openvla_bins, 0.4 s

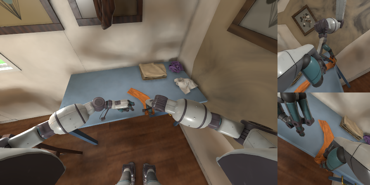R 89 162 770, 4 76 65, -21 -63 75, 0, tips 21 43 155, 30 63 155, 6 62 155. L -54 134 741, 56 41 72, -80 49 35, 0, tips 30 -55 100, 26 -60 154, 8 -55 93. Base. Head 0 52. Camera 1543, 0 -61 -79

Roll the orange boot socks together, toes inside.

127 122 130 80 136 122 0 128 128 128 128 128 128 128 128 128 128 128 128 128 128 128 0 128 128 128 128 128 128 128 128 128 128 128 128 128 128
